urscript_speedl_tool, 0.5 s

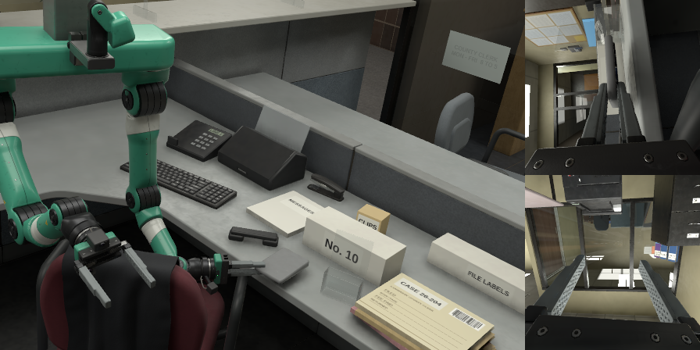R -157 745 972, 64 16 -75, 77 -12 63, 80. L 126 1074 1567, 98 -1 19, 1 100 2, 13. Base. Camera 1111, 5 44 90, 99 -12 0

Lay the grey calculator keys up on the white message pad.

speedl(in_tool([0.000, 0.000, 0.000, 0.00, 0.00, 0.00]), a=5) # right
rq_move(0) # right
speedl(in_tool([-0.004, -0.006, 0.000, 0.01, -0.01, 0.03]), a=5) # left
rq_move(224) # left
set_base([0.000, 0.000, 0.000])
